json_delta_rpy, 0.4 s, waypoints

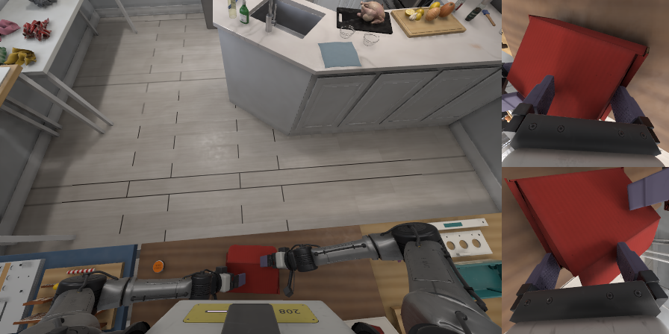R 96 -91 141, -19 59 -78, 14 80 58, 94. L 38 75 119, -1 -58 -82, 1 82 -58, 93. Base. Head 0 69. Camera 216 0 956, 36 0 -93, 0 -100 0

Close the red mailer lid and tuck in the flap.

{"right": {"position": {"x": 0.1, "y": -4.0, "z": 12.7}, "rotation": {"roll": -0.1, "pitch": 0.0, "yaw": 0.0}}, "left": {"position": {"x": 0.0, "y": -0.9, "z": -5.0}, "rotation": {"roll": -0.3, "pitch": 0.0, "yaw": 0.1}, "grip": 1.00}, "base": {"forward": 0.0, "left": -0.2, "turn_left": 0.0}}
